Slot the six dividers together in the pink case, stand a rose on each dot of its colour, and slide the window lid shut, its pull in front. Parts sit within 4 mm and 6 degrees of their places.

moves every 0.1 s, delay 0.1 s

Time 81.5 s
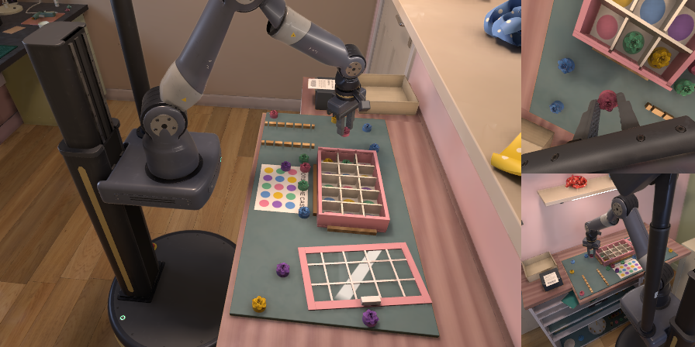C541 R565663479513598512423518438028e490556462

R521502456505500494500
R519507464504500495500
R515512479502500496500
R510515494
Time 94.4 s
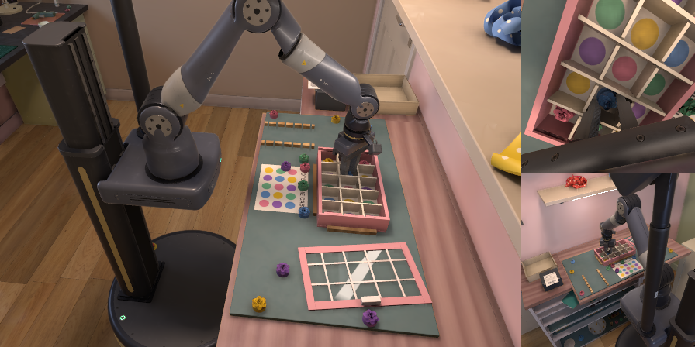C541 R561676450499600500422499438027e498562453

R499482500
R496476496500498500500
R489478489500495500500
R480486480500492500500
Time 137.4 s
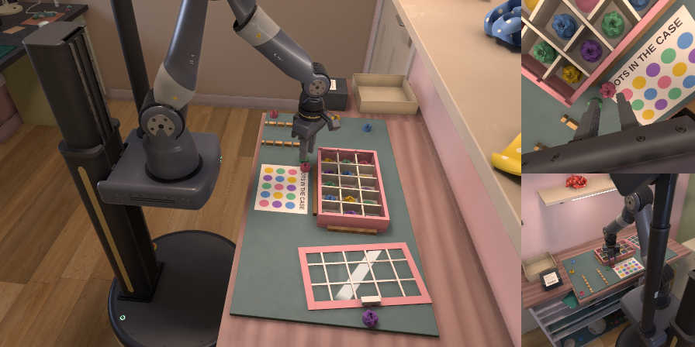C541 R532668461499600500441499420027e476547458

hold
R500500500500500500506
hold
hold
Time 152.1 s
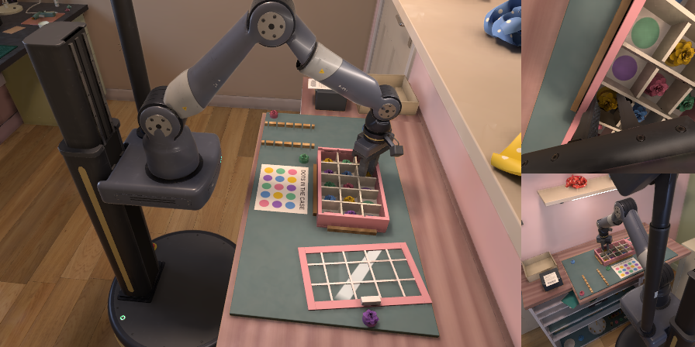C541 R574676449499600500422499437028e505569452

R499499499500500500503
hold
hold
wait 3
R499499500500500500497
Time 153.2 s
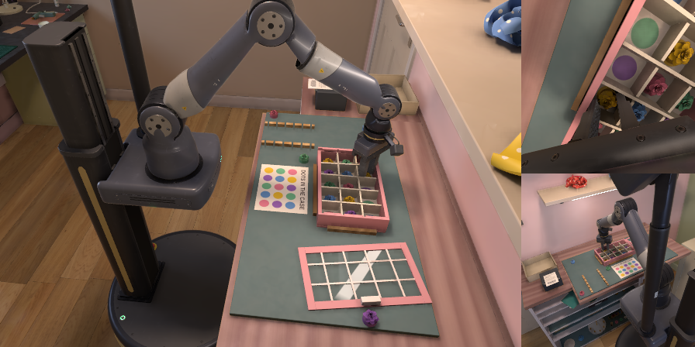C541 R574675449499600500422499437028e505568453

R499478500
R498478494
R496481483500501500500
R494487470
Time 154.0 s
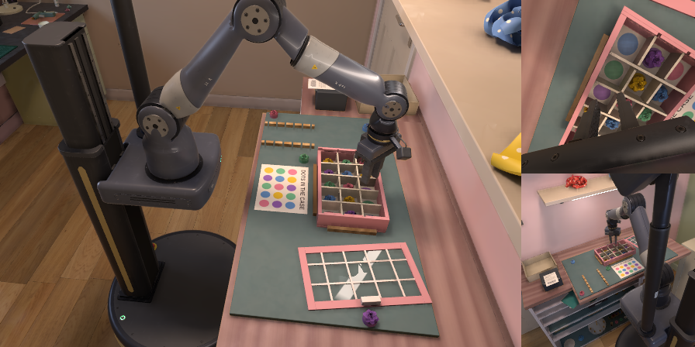C541 R570664426499600501421500439028e499564442

R490500448499502500500
R490500448
R490499448500501500500
R490499448500501500500
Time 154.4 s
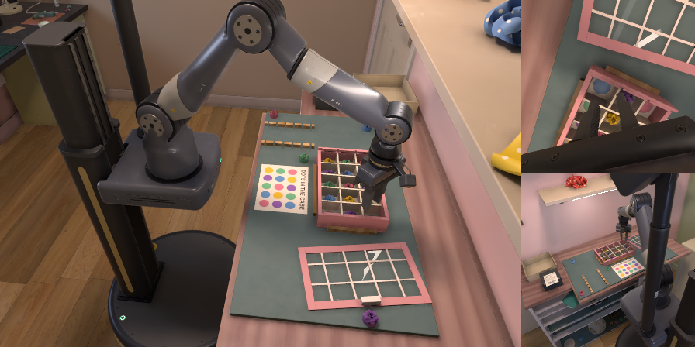C541 R565664404499600501420500440028e497565431

R490499449500501500500
R490500449499501500500
R490500449499502500500
R491499449
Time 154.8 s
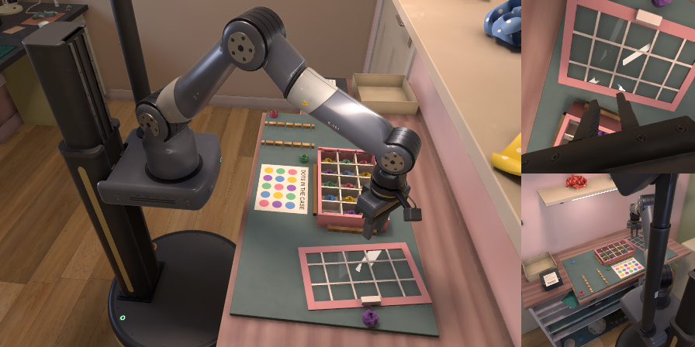C541 R561665382499600501419500442028e496570421

R490499448500501500500
R490499449500501500500
R490500449
R491503452499501500500
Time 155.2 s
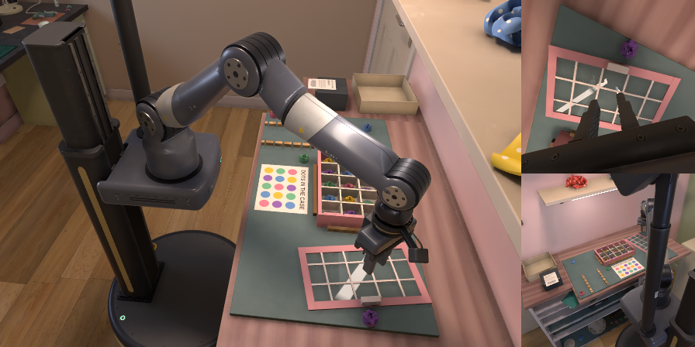C541 R557664359499600502418500443028e496578409

R492509457499502500500
R494513468
R496516482
R498512494
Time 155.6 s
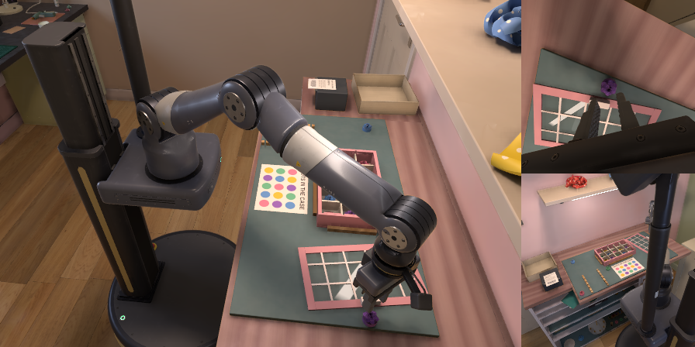C541 R555670345499600501417500445028e496588400

R499505499
hold
hold
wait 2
R500499502
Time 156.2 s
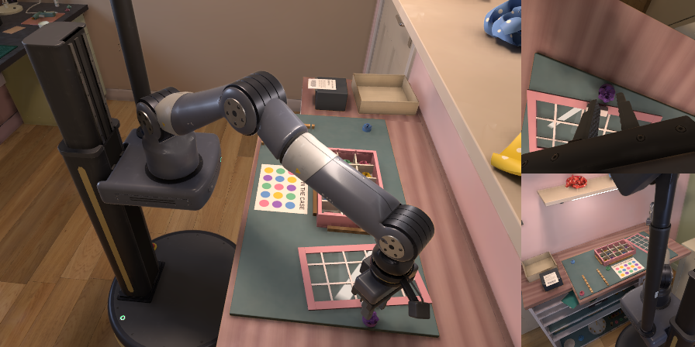C541 R555672344499600501417500445028e497589400

hold
hold
hold
R499506501500500500510
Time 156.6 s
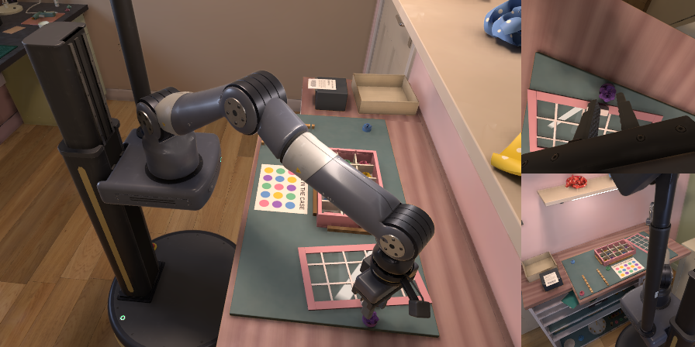C541 R555672345499600501417500445028e497589400

R500514501
R500517500
R500514500
R499508500
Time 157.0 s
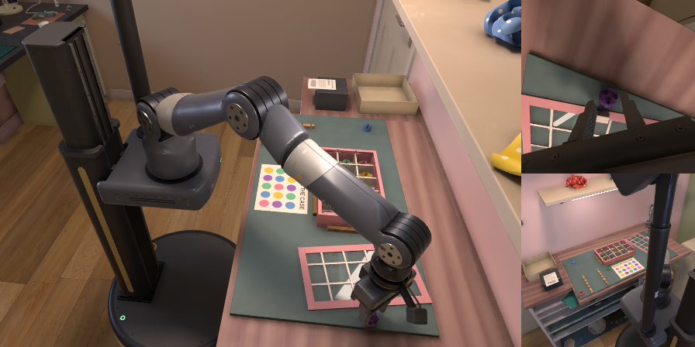C541 R555678345499600501417500445038e498592399

hold
hold
hold
R499499501500500499489
hold
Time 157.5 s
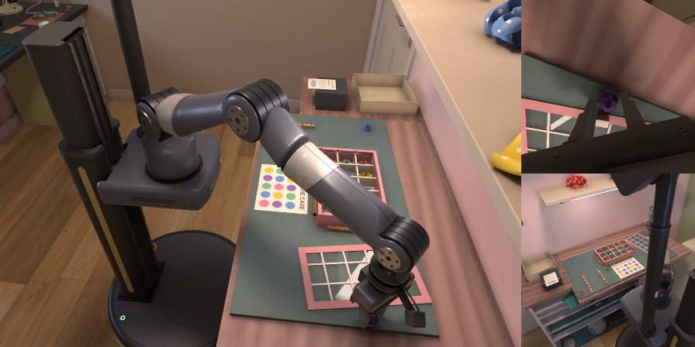C541 R555679345499600501417500445037e498592399

R499499501500500500500
hold
R499494501500500500497
R499485500
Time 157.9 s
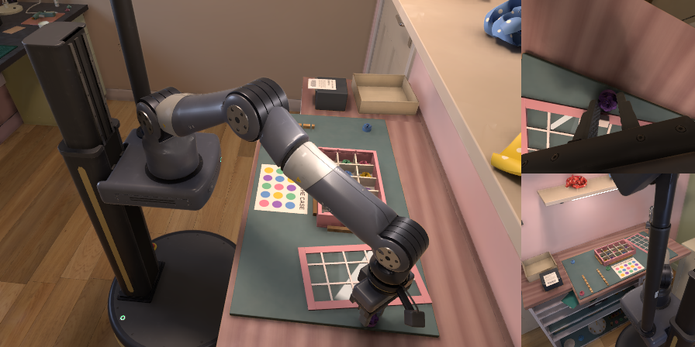C541 R555678345499600501417500445028e498591399

R500475503
R501466509
R503467522500499498500
R505478538500499496500
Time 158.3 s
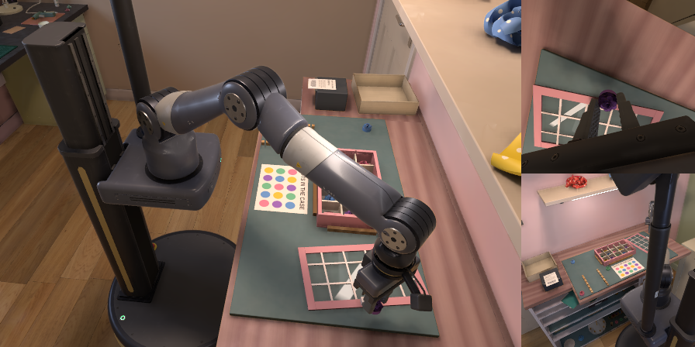C541 R556666349501600501417501444028e496583403

R507489550500499496500
R508495554500498496500
R508498555500498495500
R508499554500499495500
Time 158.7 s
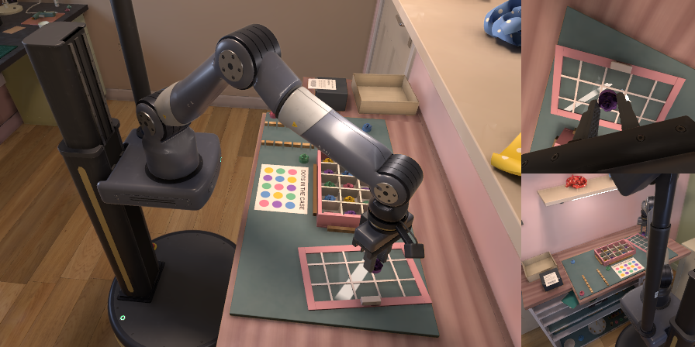C541 R560663371507600501419506442028e493570416

R508499555500499495500
R508499554500498495500
R508499554500498495500
R508499554501499495500
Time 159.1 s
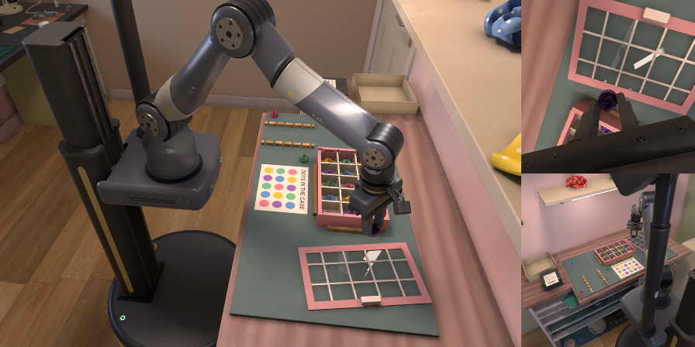C541 R564663395515599500421512440028e491562428

R508499554501499495500
R508499553500498495500
R508499554500498495500
R508499555500499495500
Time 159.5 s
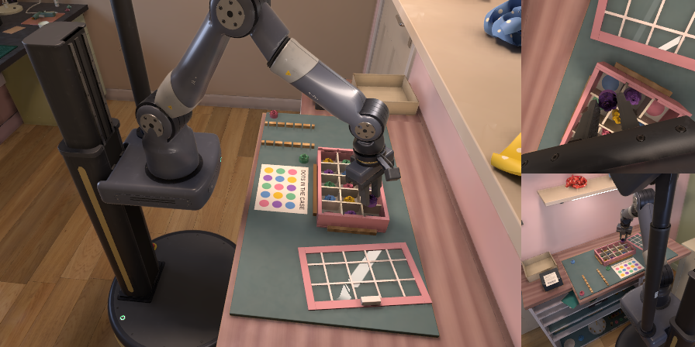C541 R568663418522598500423517439028e490557439

R508502549500499496500
R509507541500499497500
R509512529500499497500
R507516513
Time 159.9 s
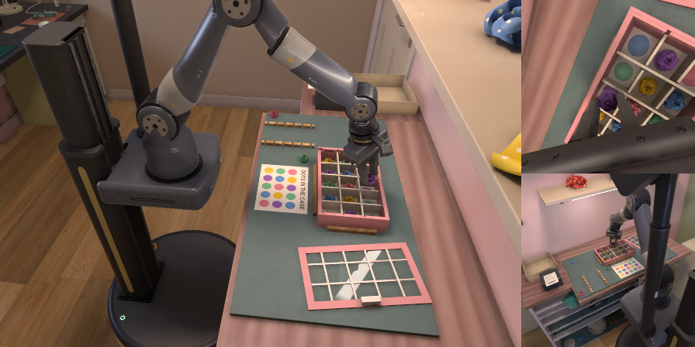C541 R572666436527596500425521437028e491557447

R504513502
R502506499
hold
hold
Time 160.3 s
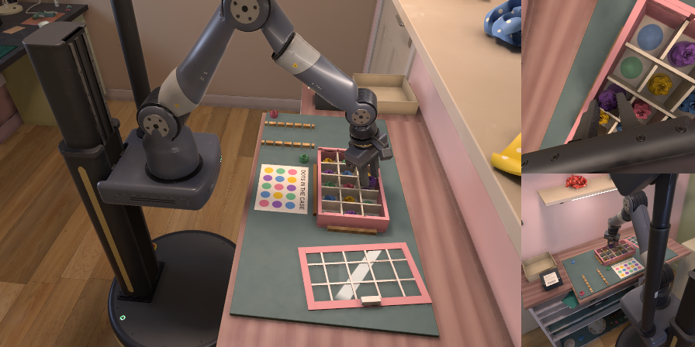C541 R573670437527596500425521437028e494559447

hold
hold
R499499499
R499499498
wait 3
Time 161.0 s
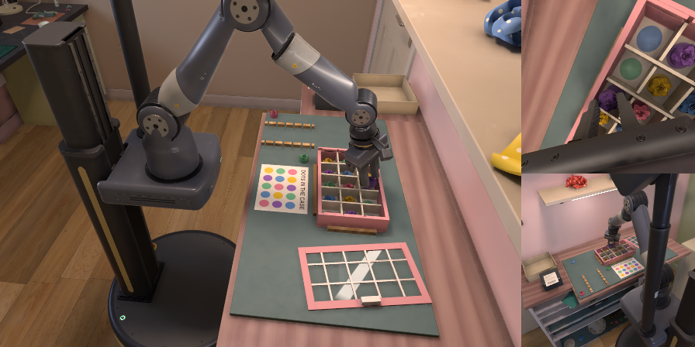C541 R573670436527596500425521437028e494559447

R498502500
R497505500
R497505500
R498503500500500501500
R498502498500500503500
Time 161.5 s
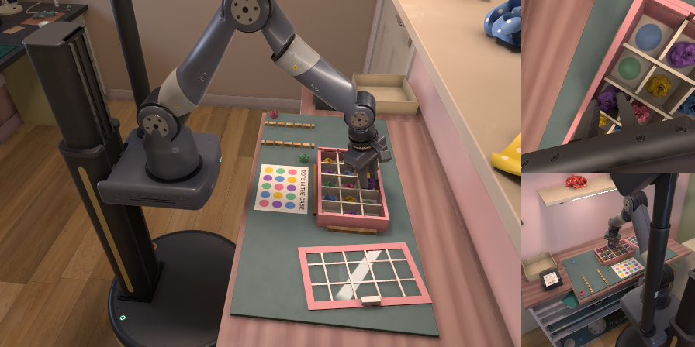C541 R573672436527596500425521437028e494559447

R498502496500500504500
R498503496500500506500
R499503499500500509500
R499505500500500512500
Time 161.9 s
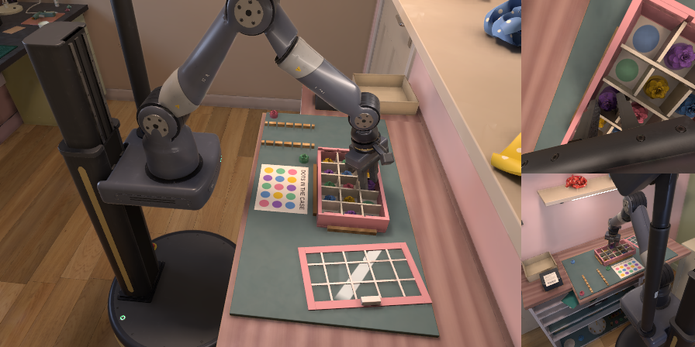C541 R572673435520598500424515437028e498562446

R499506501500500513500
R499507502500500512500
R499506501500500509500
R499503500500500504500
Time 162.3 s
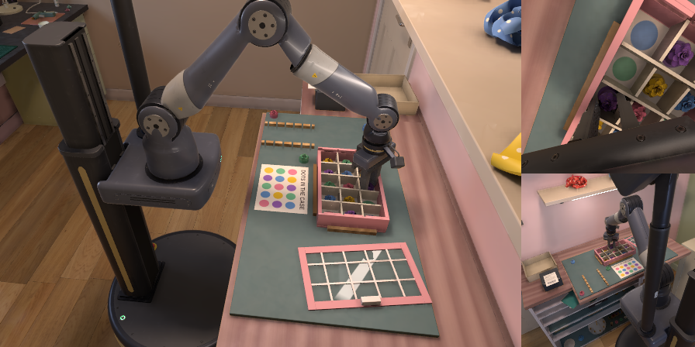C541 R572676436501600500422501437028e504568446

hold
hold
R500499500500500500500
hold
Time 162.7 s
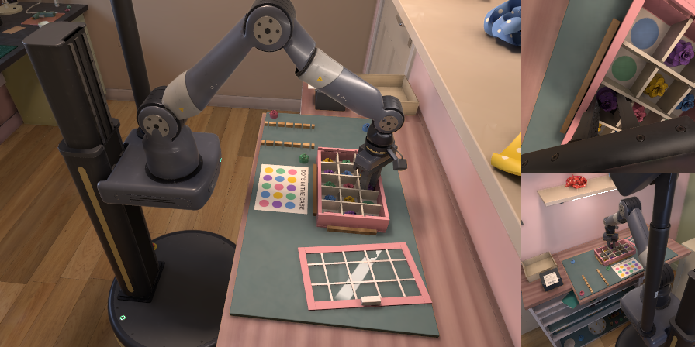C541 R572676436499600500422499437028e505569446

hold
R499499500500500500503
hold
R499499500
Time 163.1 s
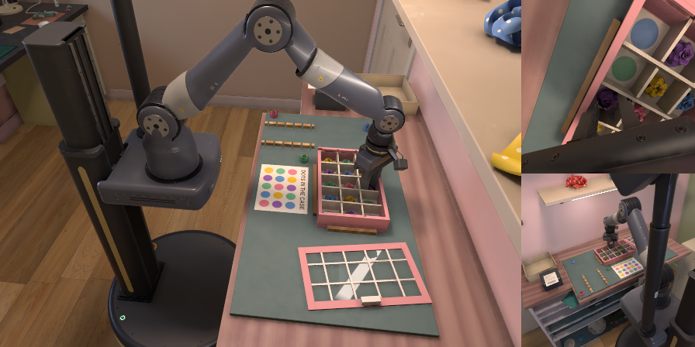C541 R573676436499600500422499437031e505569446

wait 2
R499499500500500500497
hold
R499496500
R499491499
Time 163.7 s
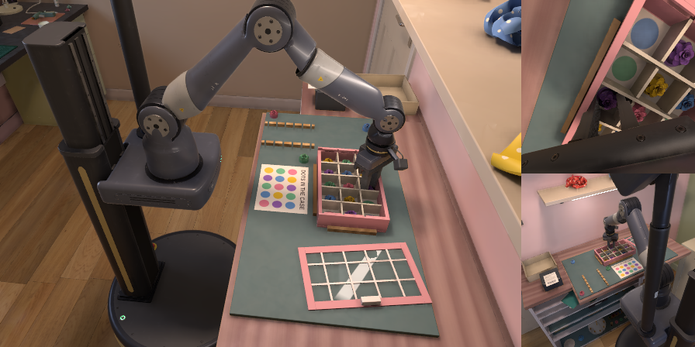C541 R573676436499600500422499437028e505569446

R499484499
R499478500
R494477504
R486481511
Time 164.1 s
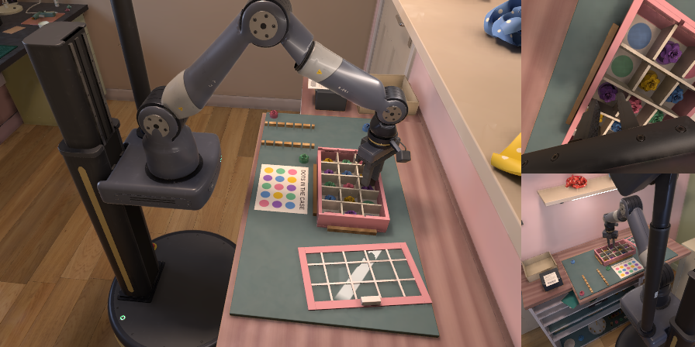C541 R572668437499600500422499437028e501565447

R475487520
R466493529
R459497535
R458499536
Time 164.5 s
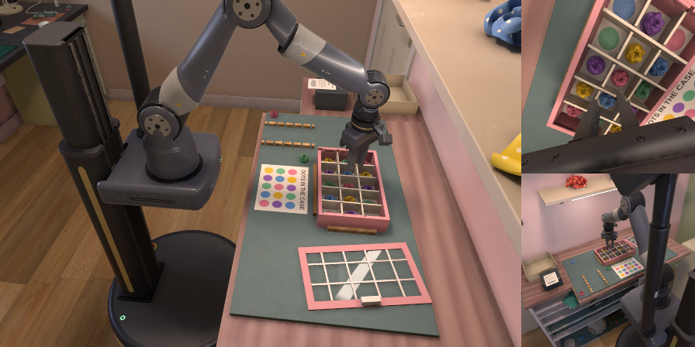C541 R559664448499600500422499437028e491556453

R458499535
R458499535
R459500534
R462502532
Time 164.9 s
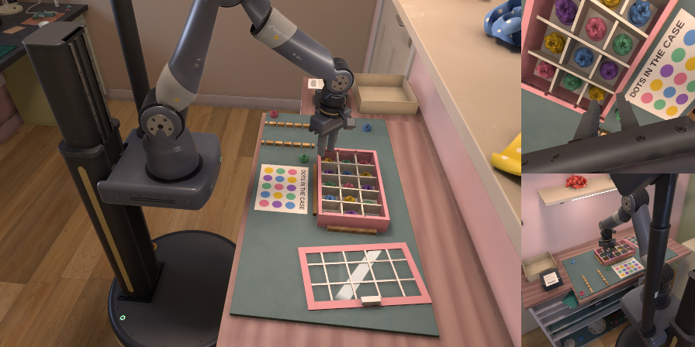C541 R541664463499600500422499437028e479549459

R469506526
R480510517
R491510507
R497505502501500500500
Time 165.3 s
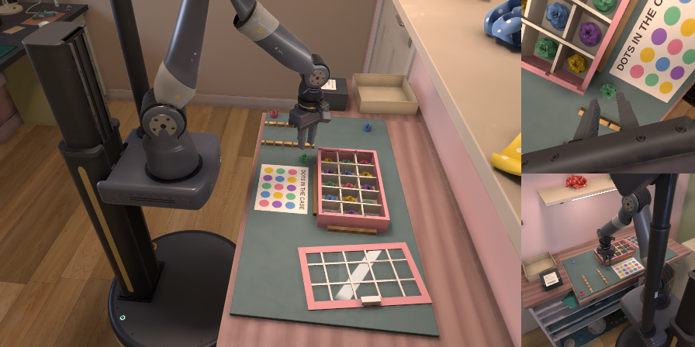C541 R532668472499600500422499437028e476547462

hold
hold
R500510499500500500510
R500520499
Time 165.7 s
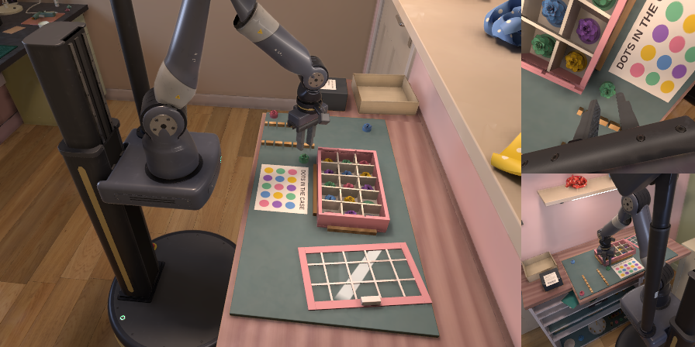C541 R532670472499600500422499437030e477548462

R500524499
R500522499
R500513499
hold
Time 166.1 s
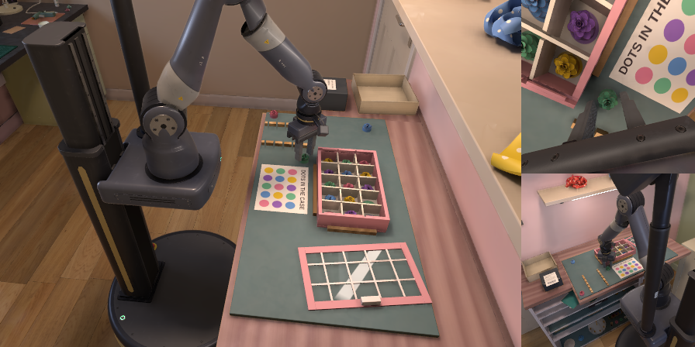C541 R532679471499600500422499437038e484552463

R499499500
hold
R499500500500500500489
hold
hold
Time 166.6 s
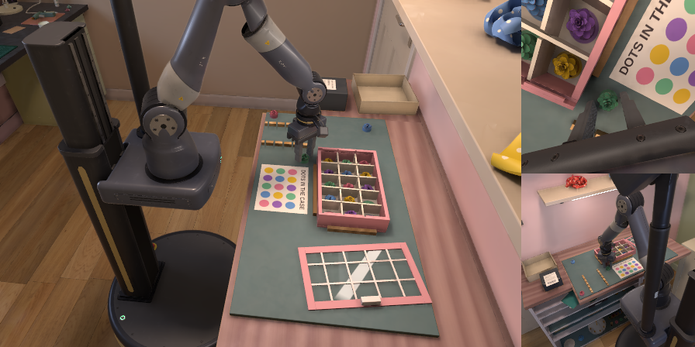C541 R532679472499600500422499437031e484552464

hold
R500498499500500500497
R500490499
R500481499
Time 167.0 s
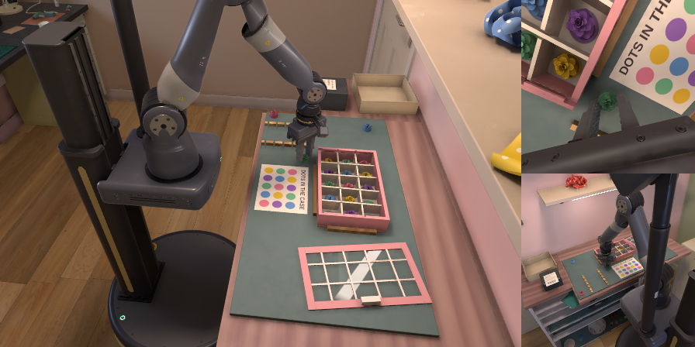C541 R532677472499600500422499437028e483551463

R499473499
R500469498
R506473492500500499500
R513483483500500497500
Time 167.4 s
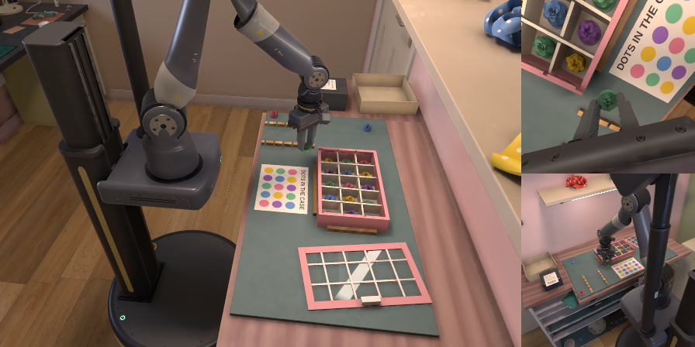C541 R533665470500600500422500437028e475547461

R522492471500500495500
R529497462500500494500
R533499457500500493500
R533499457500500492500
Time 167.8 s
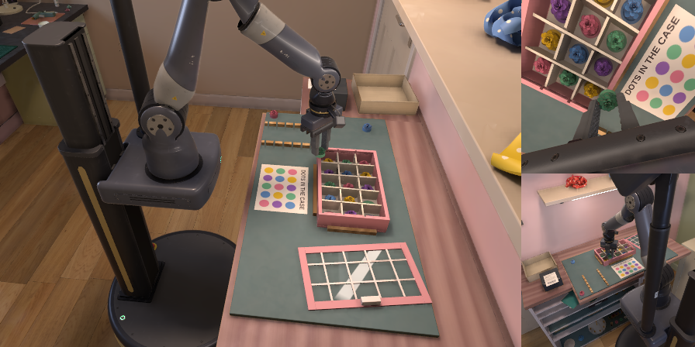C541 R545663455508600500422507437028e478548456

R534499456500500492500
R534500456500500492500
R534500456499500492500
R533500457499500492500
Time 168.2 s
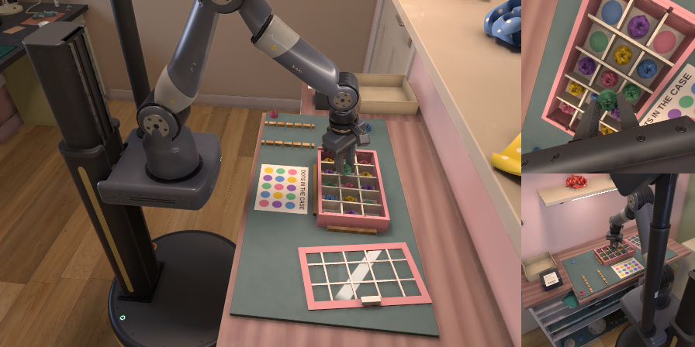C541 R560663436519598501424515437028e484552448

R530505463500500493500
R526510470500500495500
R518514483
R510515493
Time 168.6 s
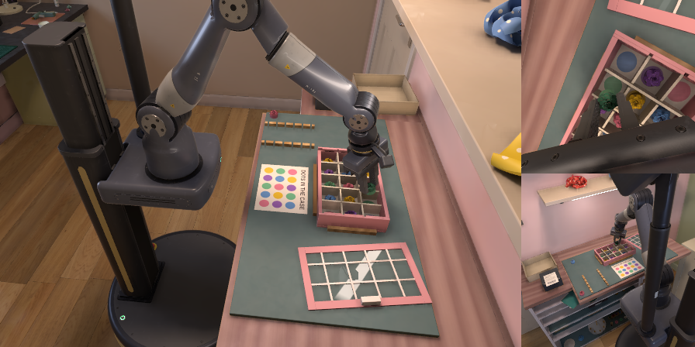C541 R571667424526597501425521437028e492558441

R503510499
R500502500500500499500
hold
hold
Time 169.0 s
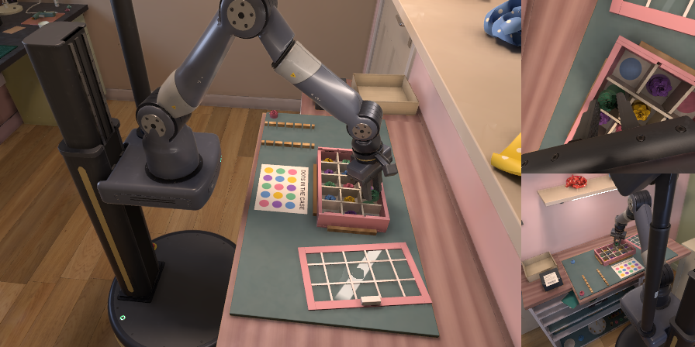C541 R572670423527596501425521437028e494560440

R498502501
R497505501
R497505500
R498503499
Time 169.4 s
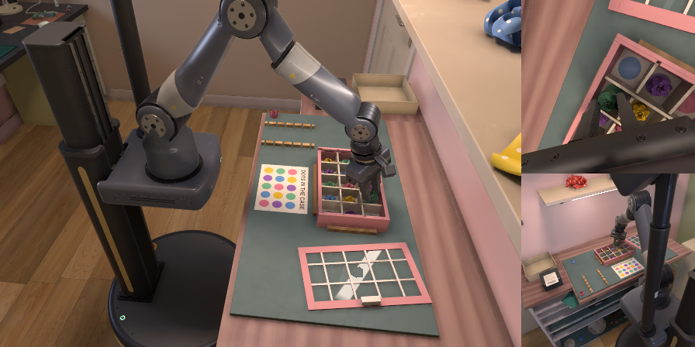C541 R571672424527596501425521437028e494560440

R498502498499500502500
R498502496499500505500
R499502497500500507500
R499503499500500508500
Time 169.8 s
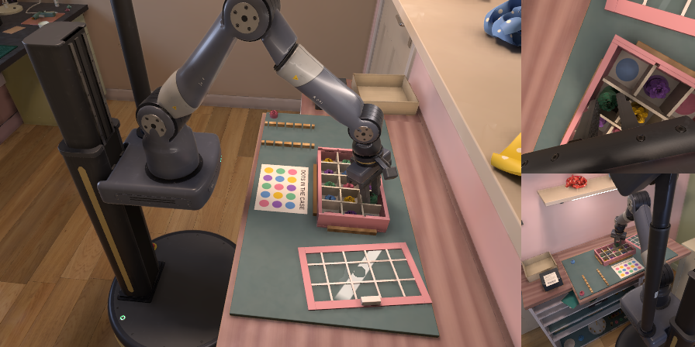C541 R571673423521598500424516437028e496562440

R499505501500500511500
R499506502500500513500
R499507502500500512500
R499506501500500509500
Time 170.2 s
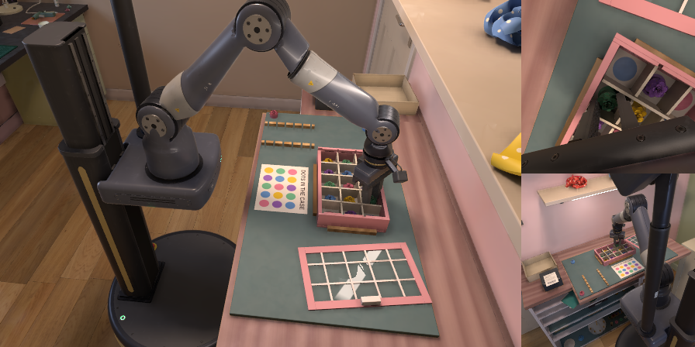C541 R571675423503600500422503437028e502568440

hold
R500500500500500501500
hold
hold
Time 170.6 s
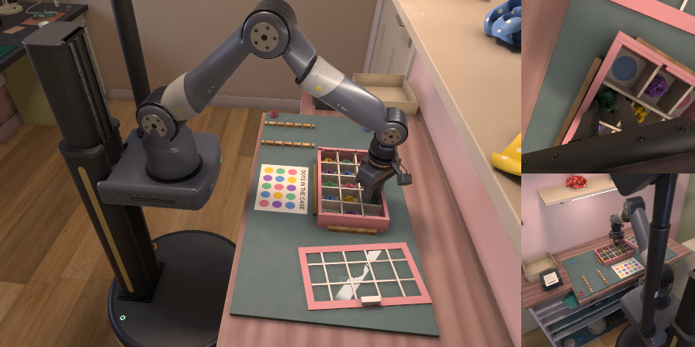C541 R571676423499600500422499437028e504570440

hold
hold
R499499500500500500503
hold
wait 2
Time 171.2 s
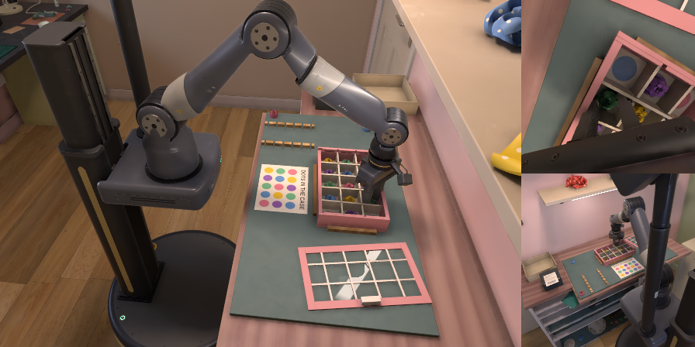C541 R571676423499600500422499437030e504570440

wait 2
R499499500500500500497
hold
R499496500
R499491500
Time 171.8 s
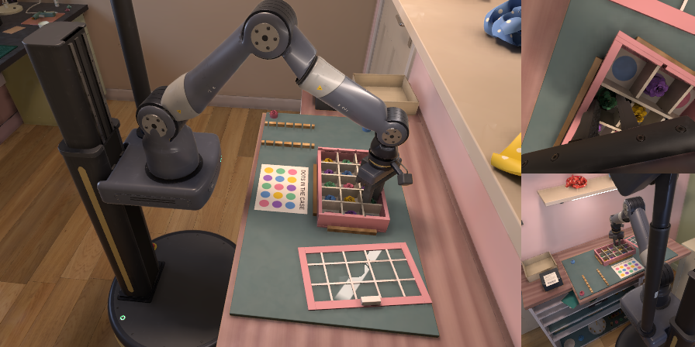C541 R571676423498600500422499437027e504570440

R499484500
R499478500
R501477506500497499500
R503481518500491500500
